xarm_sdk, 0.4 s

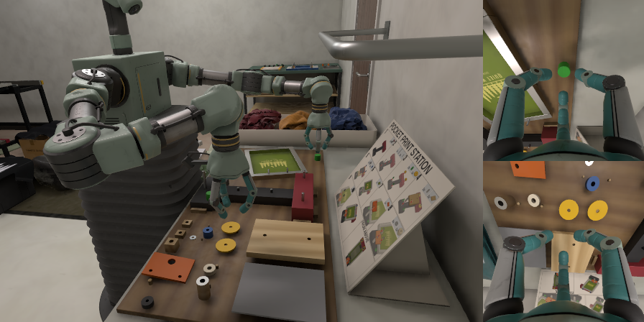R 450 -353 144, 0 0 -100, 41 91 0, 38, tips 0 -27 147, 24 13 146, -23 13 147. L 660 260 69, 0 0 -100, 87 49 0, 42, tips 0 29 147, 25 -15 146, -25 -15 146. Base. Camera 623 -947 521, -21 90 -39, 98 21 -6
right.set_servo_cartesian([450.1, -352.9, 144.4, -179.8, 0.3, 155.6])
right.set_gripper_position(229)
right.move_thumb(0.0, -27.4, 146.7)
right.move_index(23.7, 13.5, 146.3)
right.move_middle(-23.2, 13.5, 146.7)
left.set_servo_cartesian([660.0, 260.1, 69.2, -179.9, 0.2, 119.6])
left.set_gripper_position(252)
left.move_thumb(0.0, 29.2, 147.0)
left.move_index(25.0, -14.6, 146.4)
left.move_middle(-25.0, -14.7, 146.4)
base.move(0.0, 0.0, 0.0)

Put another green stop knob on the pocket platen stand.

right.set_servo_cartesian([452.2, -355.6, 142.1, -179.9, 0.0, 155.6])
right.set_gripper_position(230)
right.move_thumb(0.0, -27.5, 146.7)
right.move_index(23.5, 13.5, 146.3)
right.move_middle(-23.1, 13.9, 146.6)
left.set_servo_cartesian([662.3, 257.6, 68.7, -179.9, -0.1, 119.6])
left.set_gripper_position(255)
left.move_thumb(0.0, 29.4, 147.1)
left.move_index(25.6, -14.8, 146.6)
left.move_middle(-25.1, -14.7, 146.6)
base.move(0.7, -0.6, 0.0)
